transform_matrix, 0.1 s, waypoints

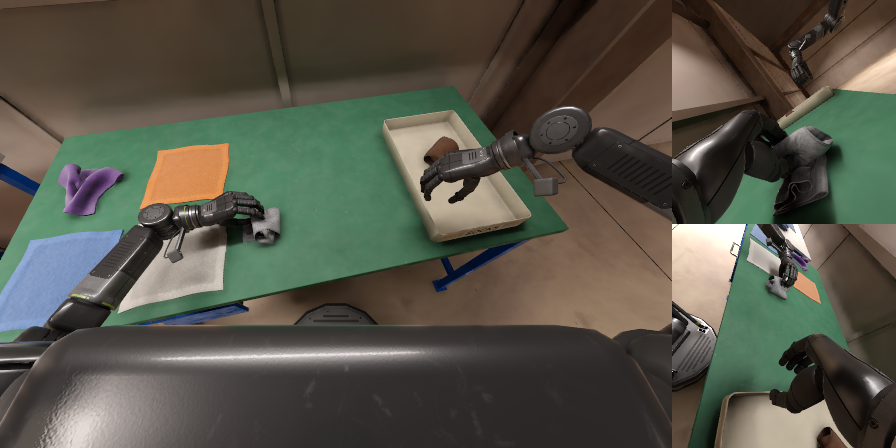R 377 -249 972, 0 1 -100, 23 97 1, 40, tips 15 19 125, 21 74 126, 4 74 125, -12 75 121, -28 76 110. L 381 220 864, 21 -67 -71, -21 68 -70, 11, tips 15 -36 123, 21 -62 125, 4 -63 125, -13 -60 122, -27 -61 109. Base. Head 0 60. Camera 64 0 1407, 48 0 -88, 0 -100 0
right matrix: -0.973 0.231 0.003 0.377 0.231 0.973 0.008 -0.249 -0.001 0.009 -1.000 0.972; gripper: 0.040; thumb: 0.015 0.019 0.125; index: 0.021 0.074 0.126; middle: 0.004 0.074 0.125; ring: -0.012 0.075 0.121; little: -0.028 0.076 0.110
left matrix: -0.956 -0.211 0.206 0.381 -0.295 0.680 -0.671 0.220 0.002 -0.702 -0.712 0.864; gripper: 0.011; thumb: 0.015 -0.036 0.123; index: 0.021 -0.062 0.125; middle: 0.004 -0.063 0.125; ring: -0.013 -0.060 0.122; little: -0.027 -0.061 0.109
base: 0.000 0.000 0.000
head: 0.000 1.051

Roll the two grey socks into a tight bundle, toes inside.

right matrix: -0.972 0.237 0.001 0.377 0.237 0.972 0.009 -0.249 0.001 0.009 -1.000 0.972; thumb: 0.015 0.020 0.125
left matrix: -0.956 -0.211 0.205 0.377 -0.294 0.679 -0.673 0.232 0.003 -0.703 -0.711 0.881; gripper: 0.029; thumb: 0.015 -0.021 0.126; index: 0.021 -0.075 0.127; middle: 0.004 -0.075 0.127; ring: -0.013 -0.076 0.124; little: -0.029 -0.075 0.111
head: 0.003 1.048
